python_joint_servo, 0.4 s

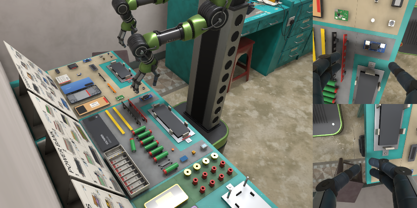R joints 14 -16 101 -9 -112 -15, 323 -292 904, 20 -2 -98, 98 2 20, 16, tips 0 -17 145, 12 16 147, -12 16 147. L joints -16 10 73 11 -113 18, 462 94 899, 15 -2 -99, -99 -2 -14, 92, tips 0 55 145, 12 -54 146, -12 -54 146. Torso joints 833. Base. Camera 1027 899 1670, -46 -58 -67, -79 61 2
right.servo_j([0.236, -0.274, 1.761, -0.151, -1.957, -0.264])
right.gripper.move(0.016)
right.move_thumb(0.000, -0.017, 0.145)
right.move_index(0.012, 0.016, 0.147)
right.move_middle(-0.012, 0.016, 0.147)
left.servo_j([-0.282, 0.168, 1.276, 0.185, -1.965, 0.318])
left.gripper.move(0.092)
left.move_thumb(0.000, 0.055, 0.145)
left.move_index(0.012, -0.054, 0.146)
left.move_middle(-0.012, -0.054, 0.146)
torso.move(0.833)
base.move(0.000, 0.000, 0.000)

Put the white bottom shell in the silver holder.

right.servo_j([0.220, -0.274, 1.763, -0.148, -1.962, -0.247])
left.servo_j([-0.272, 0.169, 1.272, 0.183, -1.964, 0.306])
left.move_index(0.012, -0.055, 0.146)
left.move_middle(-0.012, -0.055, 0.146)
base.move(0.019, 0.039, -0.009)
